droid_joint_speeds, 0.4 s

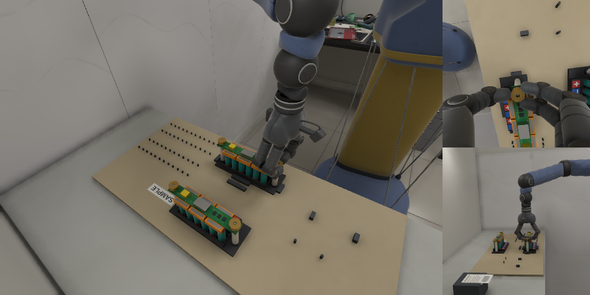R joints 96 54 -104 103 -80 1 159, 739 -383 96, 0 1 -100, 94 -34 0, 15, tips 0 -21 159, 15 17 160, -15 17 160. Torso joints 703. Base. Camera 1147 -312 529, -64 -37 -67, -46 88 -5

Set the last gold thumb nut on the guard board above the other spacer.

[0.10, -0.01, -0.11, 0.02, 0.05, 0.04, -1.29, 0.83, 0.000, -0.004, 0.000, 0.000, 0.015, 0.001, 0.000, 0.014, 0.001, -0.006, 0.000, 0.000, 0.000]
